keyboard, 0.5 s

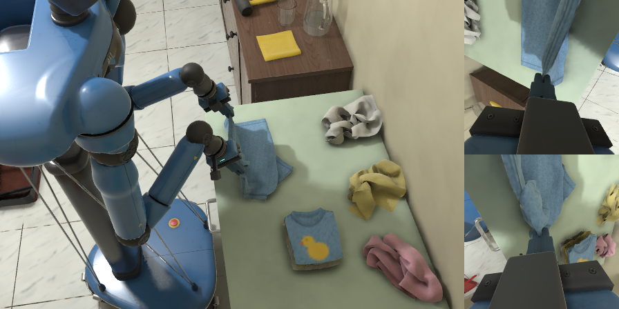R -36 1255 849, 46 88 6, 88 -47 12, 4. L -68 1255 1079, 46 89 6, -88 47 -12, 3. Base. Camera 2172, -4 81 58, 100 5 0

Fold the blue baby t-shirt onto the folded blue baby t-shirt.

R> a45 f53 s6 k1 j4 x3 L> a45 f53 s6 j5 x1
